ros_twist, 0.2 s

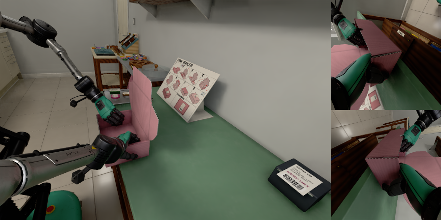R 491 -141 26, 65 2 -76, -1 100 1, 5, tips 14 41 122, 21 61 124, 4 61 126, -12 62 121, -28 61 109. L 480 109 24, 67 14 -73, 0 98 19, 4, tips 12 -44 124, 21 -64 124, 3 -62 124, -12 -60 121, -28 -61 109. Base. Camera 375 -544 457, 43 76 -49, 89 -44 9

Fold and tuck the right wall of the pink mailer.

right_twist: {linear: {x: 0.014, y: 0.017, z: 0.018}, angular: {x: 0.00, y: 0.00, z: 0.00}}
right_gripper: {position: 0.000}
right_thumb: {thumb_x: 0.000, thumb_y: 0.000, thumb_z: 0.000}
right_index: {index_x: 0.000, index_y: 0.000, index_z: 0.000}
right_middle: {middle_x: 0.000, middle_y: 0.000, middle_z: 0.000}
right_ring: {ring_x: 0.000, ring_y: 0.000, ring_z: 0.000}
right_little: {little_x: 0.000, little_y: 0.000, little_z: 0.000}
left_twist: {linear: {x: 0.014, y: 0.012, z: 0.007}, angular: {x: 0.00, y: 0.00, z: 0.00}}
left_gripper: {position: 0.000}
left_thumb: {thumb_x: -0.007, thumb_y: 0.015, thumb_z: 0.006}
left_index: {index_x: 0.001, index_y: -0.007, index_z: 0.001}
left_middle: {middle_x: 0.000, middle_y: 0.000, middle_z: 0.000}
left_ring: {ring_x: 0.000, ring_y: 0.000, ring_z: 0.000}
left_little: {little_x: 0.000, little_y: 0.000, little_z: 0.000}
cmd_vel: {linear: {x: 0.000, y: 0.000}, angular: {z: 0.00}}
